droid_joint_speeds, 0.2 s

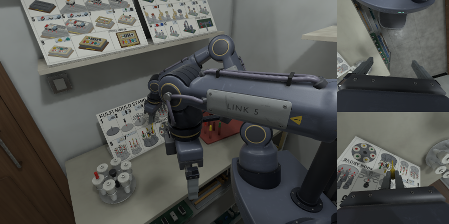R joints 35 20 10 89 -28 49 15, 473 -483 209, 22 -12 -97, 49 87 0, 11. L joints -41 20 0 85 -15 88 43, 377 24 376, 0 0 -100, 0 100 0, 110. Torso joints 586. Base. Camera 424 317 727, -5 -86 -51, -99 11 -9

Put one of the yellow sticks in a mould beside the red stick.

[-0.61, 0.52, -0.02, -0.61, -0.25, 0.32, 0.58, 1.00, 0.00, 0.00, 0.00, 0.00, 0.00, 0.00, 0.00, 0.00, 0.000, 0.000, 0.000, 0.00]
